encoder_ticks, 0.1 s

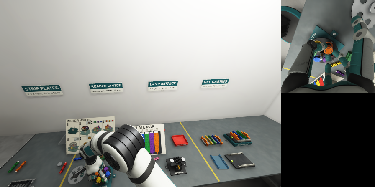R joints -52 42 96 0 42 68, 412 447 917, 0 0 -100, 96 -29 0, 21, tips 0 -17 145, 90 -29 145, 11 16 146, -11 15 146, -89 -29 145. Torso joints 738. Base. Head -6 27. Camera 33 181 1714, 89 -9 -45, -10 -100 0
1461,2524,3136,2051,2531,2825,21,0,-17,145,90,-29,145,11,16,146,-11,15,146,-89,-29,145,738,0,0,2048,1985,2354

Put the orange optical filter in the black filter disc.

1461,2535,3136,2051,2519,2825,6,0,-1,135,89,-29,145,2,3,137,-2,2,137,-90,-29,145,738,0,0,2048,1985,2354
